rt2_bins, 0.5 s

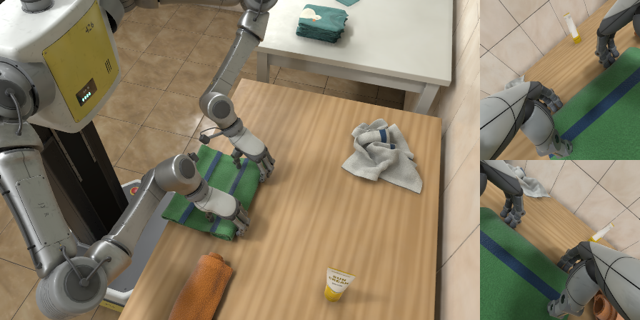R 506 -116 24, 0 0 -100, 100 4 0, 69, tips 12 9 134, 25 95 136, 7 93 136, -12 94 131. L 517 66 24, 0 0 -100, -99 17 0, 68, tips 12 -9 134, 25 -94 135, 7 -93 135, -11 -94 131. Base. Camera 742 -630 990, -22 59 -78, 95 32 -3

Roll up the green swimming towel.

0 128 128 128 128 128 128 122 129 133 128 128 123 128 128 122 128 128 121 128 128 128 128 128 128 128 129 129 122 128 128 136 128 128 134 128 128 135 128 128 128 128
